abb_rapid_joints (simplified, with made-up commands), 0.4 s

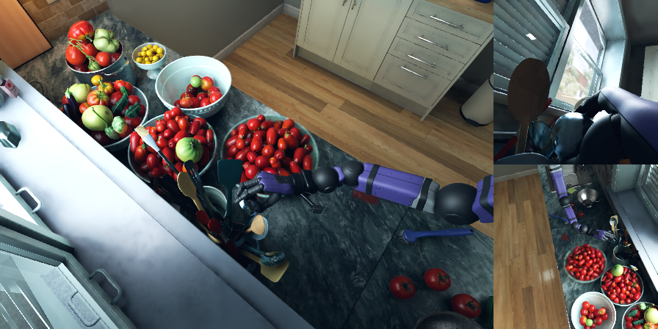R joints -8 15 66 -42 9 16, 554 306 211, 37 77 -52, 59 24 77, 56, tips 16 12 122, 23 84 123, 6 81 123, -8 29 64, -17 31 56. Torso joints 602. Base. Camera 364 527 929, 32 -38 -86, -78 -63 -1
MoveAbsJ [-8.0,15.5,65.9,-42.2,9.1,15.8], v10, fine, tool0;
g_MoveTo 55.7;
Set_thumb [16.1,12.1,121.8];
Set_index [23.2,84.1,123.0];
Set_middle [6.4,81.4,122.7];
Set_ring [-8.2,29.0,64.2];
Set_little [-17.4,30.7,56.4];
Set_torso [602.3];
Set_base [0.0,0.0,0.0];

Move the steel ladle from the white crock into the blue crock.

g_MoveTo 63.8;
Set_thumb [15.9,7.0,122.1];
Set_index [23.4,87.8,122.9];
Set_middle [6.3,86.4,123.1];
Set_ring [-7.9,29.4,64.2];
Set_little [-17.0,30.6,56.3];
Set_base [0.1,0.0,0.0];
